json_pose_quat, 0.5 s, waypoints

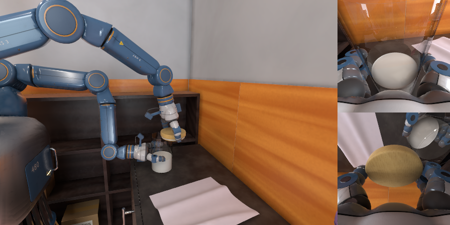R 653 -37 214, 24 2 -97, 0 100 2, 90, tips 0 -57 116, 16 56 117, -16 55 117. L 619 63 81, 99 -14 -8, -14 -99 0, 96, tips 0 60 116, 16 -58 117, -15 -59 118. Camera 468 -641 429, 26 94 -22, 96 -27 0
{"right": {"position": [0.653, -0.037, 0.214], "rotation": [0.122, 0.001, 0.992, 0.012], "gripper": 0.090, "thumb": [0.000, -0.057, 0.116], "index": [0.016, 0.056, 0.117], "middle": [-0.016, 0.055, 0.117]}, "left": {"position": [0.619, 0.063, 0.081], "rotation": [0.048, 0.734, -0.053, 0.675], "gripper": 0.096, "thumb": [0.000, 0.060, 0.116], "index": [0.016, -0.058, 0.117], "middle": [-0.015, -0.059, 0.118]}}

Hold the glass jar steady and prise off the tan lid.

{"right": {"position": [0.677, -0.137, 0.144], "rotation": [0.123, 0.004, 0.992, 0.039], "gripper": 0.076, "thumb": [0.000, -0.036, 0.116], "index": [0.014, 0.034, 0.116], "middle": [-0.016, 0.034, 0.117]}, "left": {"position": [0.599, 0.064, 0.087], "rotation": [0.048, 0.734, -0.052, 0.675], "gripper": 0.115, "thumb": [0.000, 0.071, 0.116], "index": [0.015, -0.069, 0.118], "middle": [-0.015, -0.069, 0.118]}}
